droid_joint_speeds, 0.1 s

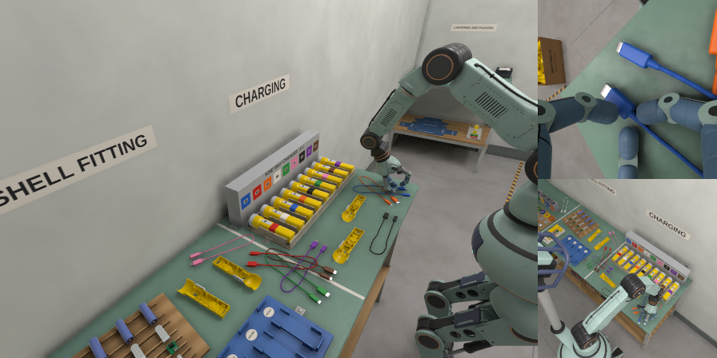R joints 13 45 100 -18 57 -18, 342 -162 8, -51 -17 -84, 80 27 -54, 18, tips 0 -17 133, 14 9 133, -14 9 133. Torso joints 268. Base. Camera 198 924 679, 51 -68 -53, -81 -58 -4

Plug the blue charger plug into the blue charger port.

[-0.01, -0.09, 0.02, 0.02, 0.07, -0.02, 0.84, 0.000, 0.000, 0.000, 0.000, 0.000, 0.000, 0.000, 0.000, 0.000, 0.001, 0.000, 0.000, 0.00]
